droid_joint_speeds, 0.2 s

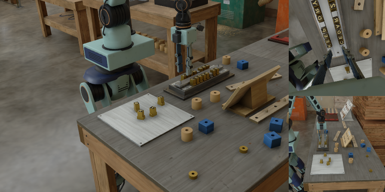R joints -1 14 25 135 -14 32 -53, 339 127 101, 3 -2 -100, 100 0 3, 41. Torso joints 400. Base. Camera 1311 -836 704, -70 53 -47, 63 77 -7

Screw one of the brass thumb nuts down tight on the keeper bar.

[-0.03, 0.05, -0.01, -0.04, -0.03, 0.02, 0.04, 0.70, 0.000, 0.039, 0.028, 0.00]
